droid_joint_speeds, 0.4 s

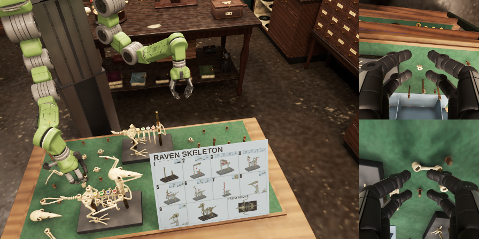R joints 15 -3 56 47 149 121 -36, 542 -274 76, 8 16 -98, -94 33 -3, 23, tips 18 -20 146, 18 20 146, -18 20 146, -18 -20 146. L joints 19 -18 67 71 130 146 -10, 489 299 182, 19 -9 -98, 44 90 0, 24, tips 18 20 147, 18 -20 146, -18 -19 146, -18 19 146. Torso joints 840. Base. Camera 1314 -307 979, -59 42 -69, 61 79 -4

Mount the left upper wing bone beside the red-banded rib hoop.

[-0.06, -0.10, -0.05, 0.24, -0.07, -0.11, 0.78, 0.82, 0.000, 0.000, 0.000, 0.000, 0.000, 0.000, 0.000, 0.000, 0.000, 0.000, 0.000, 0.000, 0.00, 0.00, 0.00, 0.00, 0.00, 0.00, 0.00, 0.81, 0.000, 0.000, 0.000, 0.000, 0.000, 0.000, 0.000, 0.000, 0.000, 0.000, 0.000, 0.000, 0.000, 0.000, 0.000, 0.000]
